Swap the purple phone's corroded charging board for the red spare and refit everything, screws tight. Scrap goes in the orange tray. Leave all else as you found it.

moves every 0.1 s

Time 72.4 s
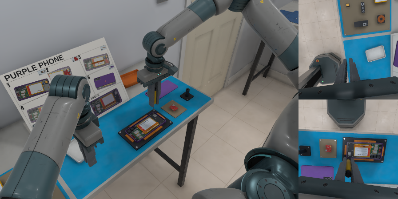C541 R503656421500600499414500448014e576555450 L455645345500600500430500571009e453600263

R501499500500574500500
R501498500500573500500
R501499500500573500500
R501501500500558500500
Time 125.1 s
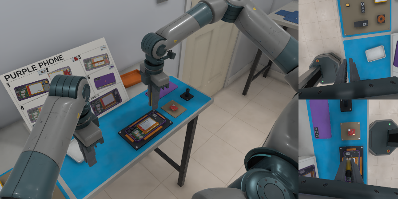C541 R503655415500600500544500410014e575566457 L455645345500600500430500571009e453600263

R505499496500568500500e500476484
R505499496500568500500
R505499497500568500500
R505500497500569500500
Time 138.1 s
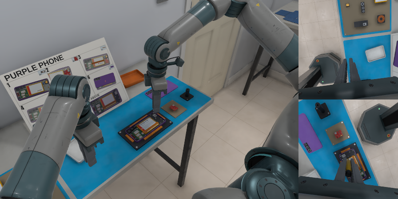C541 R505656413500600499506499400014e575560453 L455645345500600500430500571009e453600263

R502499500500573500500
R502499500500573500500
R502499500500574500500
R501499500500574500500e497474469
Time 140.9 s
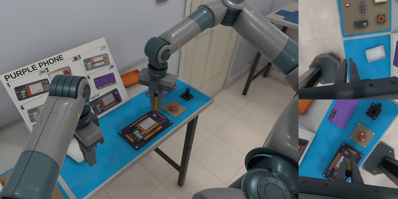C541 R505657413500600501596501473014e574573460 L455645345500600500430500571009e453600263

R501505500499428500500e497525509
R501505499499428500500e497524508
R501505499499428500500e497523507
R502505499499428500500
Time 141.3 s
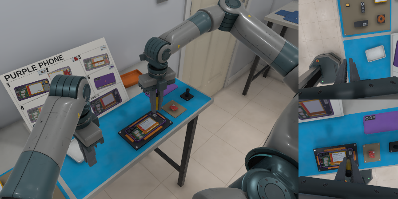C541 R505657413500600501584500555014e573579462 L455645345500600500430500571009e453600263

R502505500499428500500
R502505500499428500500
R502505500499437499500
R502505500500459499500
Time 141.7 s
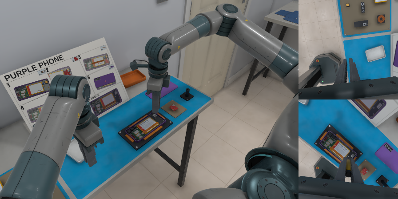C541 R505657413499600500515500599014e573585464 L455645345500600500430500571009e453600263

hold
hold
hold
R502505500499499500500
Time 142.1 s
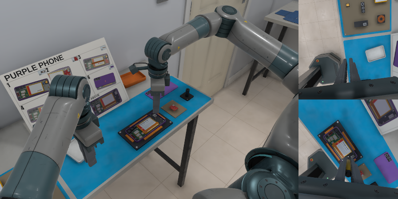C541 R505657413500600501499499600014e573586464 L455645345500600500430500571009e453600263

R502503500
R502499500499501500500e500499500
R502496500499510500500e499496498
R502496500499531500500e500491497
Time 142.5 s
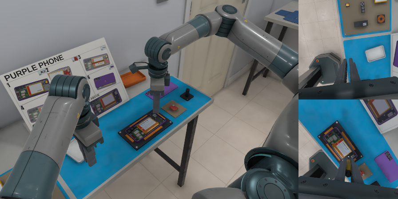C541 R505657413500600500506500600014e573585464 L455645345500600500430500571009e453600263

R501496500500552500500e501489497
R501497500500565500500e500486495
R501498500500569500500
R501499501500570500500
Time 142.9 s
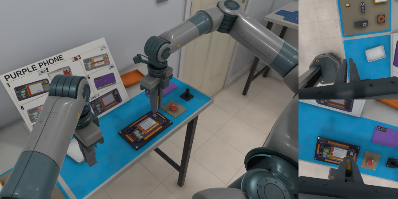C541 R505656413500600500573500568014e573581463 L455645345500600500430500571009e453600263

R501499500499570500500e501484494
R502499500500571500500
R502499500500572501500
R502499500500573501500
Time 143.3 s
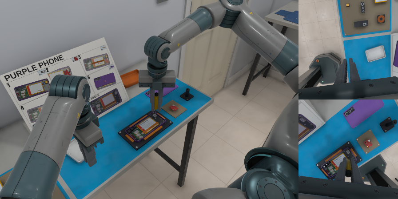C541 R505656413500600500599500488014e574574461 L455645345500600500430500571009e453600263

R501499500500574501500e501481491
R501499500500574500500
R501499500500574500500
R501499500500573500500e500478486
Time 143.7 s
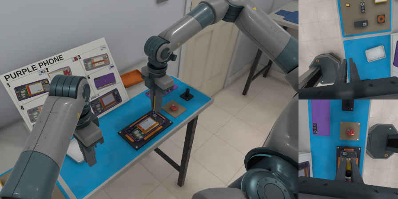C541 R505656413500600500553500415014e575567457 L455645345500600500430500571009e453600263

R502499500500573500500
R501499500500574501500
R502499500500574501500e499476481
R501499500500574501500
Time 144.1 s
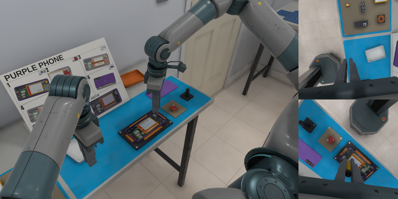C541 R505656413500600500467500406014e575559452 L455645345500600500430500571009e453600263

R501499500500573500500
R501499500500573500500e497475474
R501499500500573500500
R502498500500574500500
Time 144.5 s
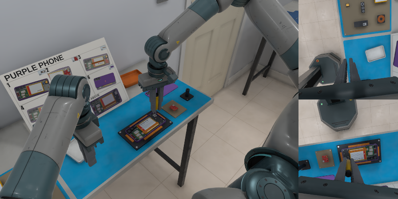C541 R505656413500600500406500466014e575549443 L455645345500600500430500571009e453600263

R502499500500574500500
R502499500500574500500
R501500500500569500500
R501503501500548500500
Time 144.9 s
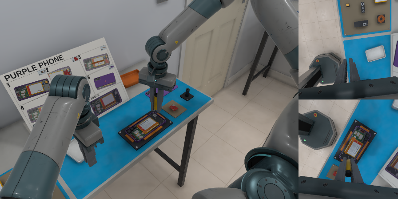C541 R505656412500600500413500550014e574541432 L455645345500600500430500571009e453600263

R501506501500521500500
R502506500500483500500
R502505500500453500500
R502505501500433500500
